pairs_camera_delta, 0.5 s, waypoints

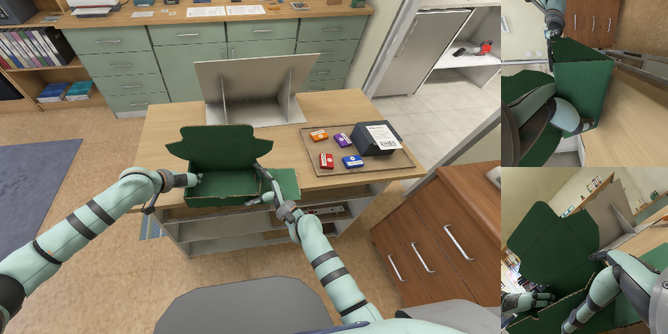R -3 53 633, -98 -16 14, 20 -86 47, 81, tips 4 -19 99, 19 103 97, 9 110 99. L -189 36 690, -7 -8 99, -100 7 -6, 5, tips 10 -29 104, 18 -47 104, 3 -47 105. Base. Head -8 50. Camera 1452, 1 -61 -79

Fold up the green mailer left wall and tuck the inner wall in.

R: position x=-1 y=-1 z=+3 rotation rx=-0.7 ry=-0.3 rz=+0.2 thumb thumb_x=-2 thumb_y=+0 thumb_z=+0 index index_x=+0 index_y=+0 index_z=-1 middle middle_x=-3 middle_y=-1 middle_z=+1 | L: position x=-1 y=+0 z=+4 rotation rx=+1.3 ry=+0.6 rz=+0.1 grip=-5 thumb thumb_x=+3 thumb_y=-11 thumb_z=-3 index index_x=+0 index_y=+4 index_z=-1 middle middle_x=+0 middle_y=+6 middle_z=-2 | base forward=+0 left=+0 turn_left=+0.0 | head pan=+0.1 tilt=+0.0
